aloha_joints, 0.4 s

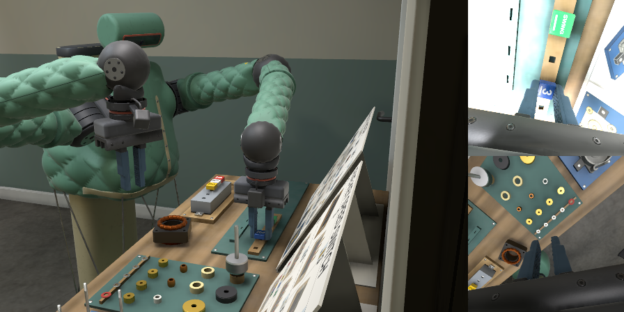R joints 134 77 -116 100 -78 105 -141, 658 -622 197, 0 0 -100, -29 -96 0, 18. L joints 107 -14 -109 60 -64 79 -10, 790 -374 24, 0 0 -100, 98 20 0, 23. Torso joints 485. Camera 1260 -1222 491, -51 81 -29, 85 53 -1
[1.866, -0.239, -1.903, 1.047, -1.118, 1.377, -0.176, 0.21, 2.347, 1.346, -2.025, 1.747, -1.366, 1.839, -2.457, 0.17, 0.485]

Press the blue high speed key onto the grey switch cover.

[1.917, -0.233, -1.876, 1.054, -1.103, 1.426, -0.171, 0.11, 2.347, 1.346, -2.025, 1.748, -1.366, 1.839, -2.457, 0.17, 0.485]
